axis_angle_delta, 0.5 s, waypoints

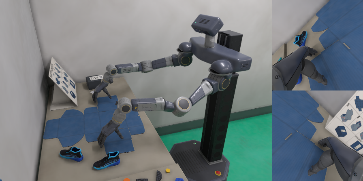R 715 -245 10, -14 1 -99, 99 -5 -14, 96, tips 15 -12 123, 21 106 124, 4 106 125, -13 107 122, -28 104 102. L 739 232 10, -14 1 -99, -99 5 14, 96, tips 15 12 123, 21 -106 124, 4 -106 125, -13 -107 122, -28 -104 102. Base. Camera 862 1205 816, -24 -86 -46, -96 28 -2

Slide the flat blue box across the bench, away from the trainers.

right position: -1.9 0.1 -1.0; rotation: -0.52 -0.80 -0.31 0.1; thumb: 0.0 0.0 0.0
left position: -2.1 0.0 -1.0; rotation: 0.46 0.74 0.50 0.1
base: 0.0 0.0 0.0
